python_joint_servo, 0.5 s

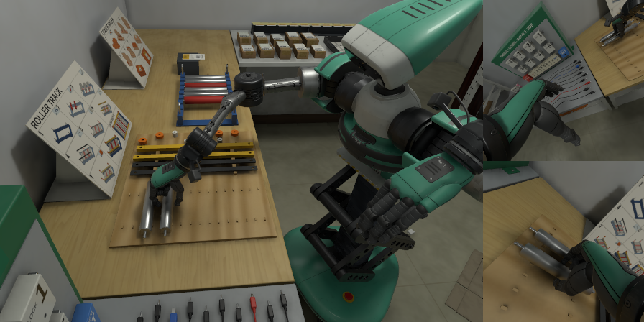R joints 99 23 -86 70 51 -76 71, 709 -110 34, 0 0 -100, 94 -33 0, 22, tips 15 21 125, 15 72 126, 6 44 74, -10 41 66, -21 40 59. L joints 131 88 -71 118 99 -96 23, 419 344 302, 0 0 -100, -99 17 0, 96, tips 15 12 123, 21 -106 124, 4 -106 125, -13 -107 122, -28 -104 102. Torso joints 150. Base. Camera 827 560 710, -36 -70 -62, -90 43 4
right.servo_j([1.732, 0.406, -1.507, 1.229, 0.882, -1.325, 1.237])
right.gripper.move(0.022)
right.move_thumb(0.015, 0.021, 0.125)
right.move_index(0.015, 0.072, 0.126)
right.move_middle(0.006, 0.044, 0.074)
right.move_ring(-0.010, 0.041, 0.066)
right.move_little(-0.021, 0.040, 0.059)
left.servo_j([2.292, 1.539, -1.241, 2.059, 1.725, -1.667, 0.399])
left.gripper.move(0.096)
left.move_thumb(0.015, 0.012, 0.123)
left.move_index(0.021, -0.106, 0.124)
left.move_middle(0.004, -0.106, 0.125)
left.move_ring(-0.013, -0.107, 0.122)
left.move_little(-0.028, -0.104, 0.102)
torso.move(0.150)
base.move(0.000, 0.000, 0.000)

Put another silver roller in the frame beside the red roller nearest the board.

right.servo_j([1.730, 0.407, -1.508, 1.230, 0.880, -1.323, 1.239])
right.gripper.move(0.013)
right.move_thumb(0.015, 0.027, 0.125)
right.move_index(0.015, 0.065, 0.126)
